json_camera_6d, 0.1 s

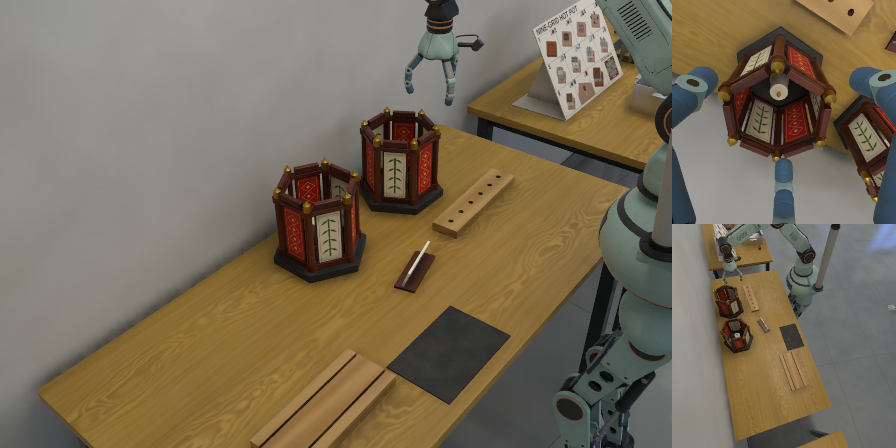R 244 -327 1710, 4 81 59, -64 47 -60, 109, tips 0 -63 147, 54 31 147, -54 31 146. Base. Camera 1069, -4 -81 -59
{"arm": {"position": [0.244, -0.327, 1.710], "rotation": [0.763, 0.356, -0.539, -0.645, 0.471, -0.602], "gripper": 0.109, "thumb": [0.000, -0.063, 0.147], "index": [0.054, 0.031, 0.147], "middle": [-0.054, 0.031, 0.146]}, "base": [0.000, 0.000, 0.000]}

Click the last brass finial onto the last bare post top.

{"arm": {"position": [0.248, -0.322, 1.696], "rotation": [0.650, 0.421, -0.632, -0.758, 0.408, -0.508], "gripper": 0.110, "thumb": [0.000, -0.063, 0.146], "index": [0.054, 0.032, 0.147], "middle": [-0.055, 0.031, 0.146]}, "base": [0.000, 0.000, 0.000]}
